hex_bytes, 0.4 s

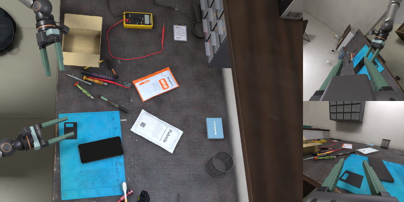R -78 1510 499, 90 9 42, 42 0 -91, 54. L -128 1339 648, 25 25 -94, -68 73 2, 61. Camera 1574, 15 91 38, 99 -16 0

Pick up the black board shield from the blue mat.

7A87E58325788338425457477FD9BB8AE7B53733CD
